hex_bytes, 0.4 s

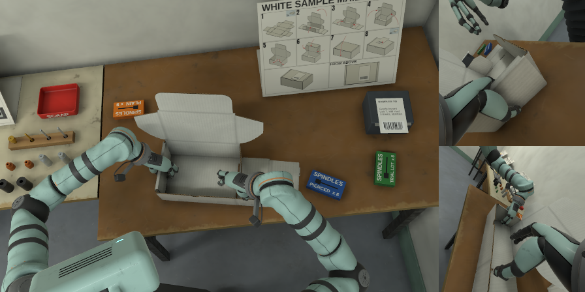R -58 1061 378, -10 99 8, -81 -13 58, 62, tips 13 5 104, 17 81 107, 4 78 105. L -270 1170 472, -7 100 1, -100 -7 6, 5, tips 14 -33 103, 18 -50 104, 4 -51 102. Base. Camera 1189, -8 90 43, 100 9 0

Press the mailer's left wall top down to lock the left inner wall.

89B92879775883371F5718008368008008008008017B3800800800800800800800FFF800800800800800800800800800800800800
